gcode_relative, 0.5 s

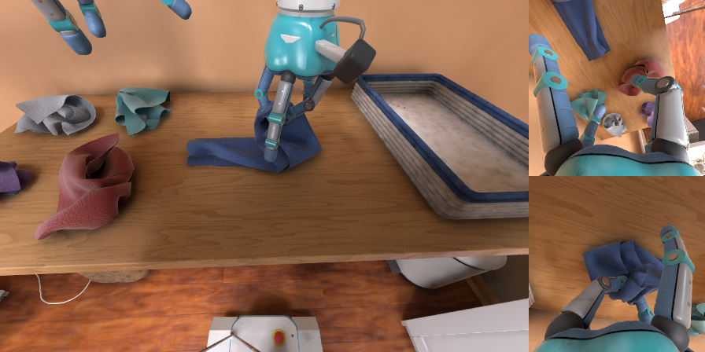R 401 -41 78, 1 0 -100, 44 90 1, 0, tips 0 14 115, 76 0 122, 0 27 121, -76 0 122. L 385 174 191, 0 -1 -100, -94 -35 0, 55, tips 0 34 123, 95 0 110, 0 -34 123, -94 0 110. Base. Head 0 48. Camera 155 0 233, 67 0 -74, 0 -100 0

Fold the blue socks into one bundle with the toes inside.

T1 G91 G1 X-3.1 Y7.7 Z-2.5 A0.2 B0.2 C-17.3 S0.0
T2 G91 G1 X0.0 Y0.0 Z0.0 A0.0 B0.0 C0.0 S54.5
